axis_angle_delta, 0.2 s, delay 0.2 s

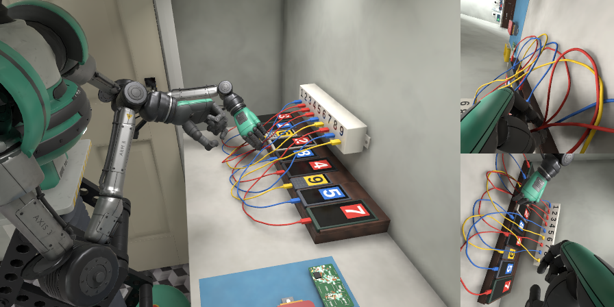R 388 -41 1072, 60 -50 -62, 64 77 0, 9, tips 18 30 106, 18 64 108, 6 43 74, -10 40 66, -21 39 60. L 559 200 892, 56 -10 -82, 17 98 -1, 0, tips 15 -38 124, 17 -54 125, 6 -44 68, -9 -41 60, -21 -41 54. Base. Camera 273 -641 1418, 18 83 -52, 97 -25 -6

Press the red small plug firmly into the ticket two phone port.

right rotation: 0.39 -0.84 0.38 0.1; gripper: 1.0; index: 0.0 0.0 0.0; middle: 0.0 0.0 0.0; ring: 0.0 0.0 0.0; little: 0.0 0.0 0.0
left position: 0.3 -0.1 0.1; rotation: 0.91 -0.25 0.34 0.1; thumb: 0.0 -0.1 0.0; index: 0.0 0.3 -0.1; middle: 0.0 -0.1 -0.2; ring: -0.1 -0.1 -0.2; little: 0.0 0.0 -0.1
base: 0.0 0.0 0.0
